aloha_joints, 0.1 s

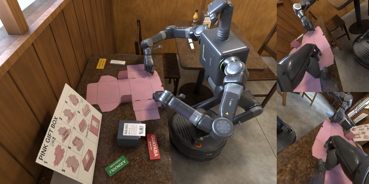R joints 58 60 -54 108 105 -66 -56, 429 -190 1, 1 12 -99, 0 99 12, 31, tips 17 13 108, 16 75 108, 6 43 74, -10 40 66, -22 39 60. L joints 62 53 -59 110 100 -63 -47, 429 131 2, 0 -12 -99, 0 99 -12, 31, tips 17 -13 108, 16 -75 108, 6 -43 74, -10 -40 66, -22 -39 60. Torso joints 171. Base. Camera 690 922 899, -10 -71 -70, -99 15 0
[1.082, 0.929, -1.033, 1.914, 1.738, -1.102, -0.814, 0.32, 0.017, -0.013, 0.108, 0.016, -0.075, 0.108, 0.006, -0.043, 0.074, -0.010, -0.040, 0.066, -0.022, -0.039, 0.060, 1.006, 1.047, -0.937, 1.880, 1.839, -1.151, -0.975, 0.32, 0.017, 0.013, 0.108, 0.016, 0.075, 0.108, 0.006, 0.043, 0.074, -0.010, 0.040, 0.066, -0.022, 0.039, 0.060, 0.171, 0.000, 0.000, 0.000]

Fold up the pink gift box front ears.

[1.015, 0.950, -0.972, 1.907, 1.862, -1.038, -0.920, 0.18, 0.016, -0.021, 0.106, 0.017, -0.075, 0.108, 0.006, -0.043, 0.075, -0.010, -0.040, 0.066, -0.022, -0.039, 0.060, 0.945, 1.060, -0.881, 1.860, 1.976, -1.110, -1.081, 0.17, 0.016, 0.020, 0.106, 0.016, 0.075, 0.108, 0.006, 0.044, 0.075, -0.010, 0.041, 0.065, -0.022, 0.039, 0.060, 0.171, 0.000, 0.000, 0.000]
